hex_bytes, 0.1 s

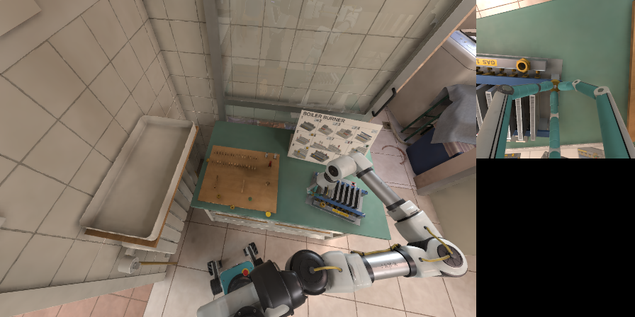R 399 916 324, 0 100 0, -63 0 78, 10, tips 0 -12 200, 8 7 200, -11 4 200. Base. Camera 992, 0 86 50, 100 0 0

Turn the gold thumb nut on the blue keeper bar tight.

7FB7FF7EE800800800DE18007CA7FB83981A7FA7D38217FF800800800
